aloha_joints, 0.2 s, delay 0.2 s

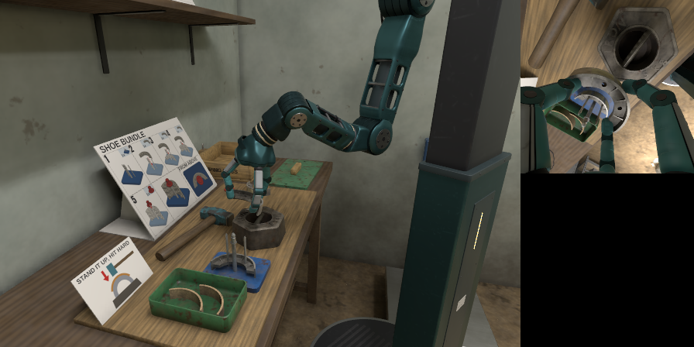R joints -82 8 110 -32 -79 -138, 202 398 156, 9 14 -99, -80 -58 -16, 66, tips 0 -46 152, 27 16 156, -40 23 152. Torso joints 781. Base. Camera -413 839 501, 74 -58 -35, -62 -79 -2
[-1.435, 0.134, 1.922, -0.551, -1.385, -2.411, 0.45, 0.000, -0.046, 0.152, 0.027, 0.016, 0.156, -0.040, 0.023, 0.152, 0.781, 0.000, 0.000, 0.000]

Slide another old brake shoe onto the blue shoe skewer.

[-1.505, 0.307, 1.736, -0.419, -1.381, -2.636, 0.35, 0.000, -0.043, 0.151, 0.012, 0.007, 0.152, -0.034, 0.020, 0.151, 0.781, 0.000, 0.000, 0.000]
